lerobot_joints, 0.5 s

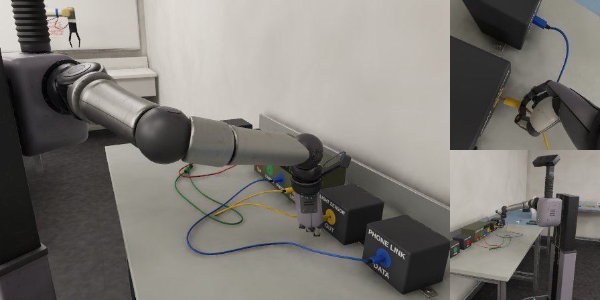R joints 112 105 55 84 88 67 -53, 352 -553 857, 62 32 -71, -56 -45 -69, 0, tips 14 31 90, 17 44 92, 6 38 53, -8 35 47. Torso joints 784. Base. Camera -335 -860 1292, 73 60 -33, 63 -78 -1
{"j1.pos": 111.5, "j2.pos": 104.7, "j3.pos": 55.3, "j4.pos": 83.9, "j5.pos": 88.1, "j6.pos": 66.7, "j7.pos": -52.6, "grip.pos": 0, "thumb_x.pos": 13.8, "thumb_y.pos": 31.2, "thumb_z.pos": 90.1, "index_x.pos": 16.6, "index_y.pos": 44.4, "index_z.pos": 91.6, "middle_x.pos": 5.6, "middle_y.pos": 38.0, "middle_z.pos": 52.7, "ring_x.pos": -8.4, "ring_y.pos": 35.3, "ring_z.pos": 47.3, "t1.pos": 783.6, "forward.pos": 0.0, "left.pos": 0.0, "turn_left.pos": 0.0}

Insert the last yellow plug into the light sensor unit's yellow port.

{"j1.pos": 111.9, "j2.pos": 102.5, "j3.pos": 54.1, "j4.pos": 81.3, "j5.pos": 90.1, "j6.pos": 66.5, "j7.pos": -53.4, "grip.pos": 1, "thumb_x.pos": 15.6, "thumb_y.pos": 41.0, "thumb_z.pos": 85.2, "index_x.pos": 17.5, "index_y.pos": 35.1, "index_z.pos": 85.7, "middle_x.pos": 5.6, "middle_y.pos": 37.5, "middle_z.pos": 53.3, "ring_x.pos": -8.4, "ring_y.pos": 35.2, "ring_z.pos": 47.7, "t1.pos": 783.6, "forward.pos": 0.2, "left.pos": -0.1, "turn_left.pos": 0.0}
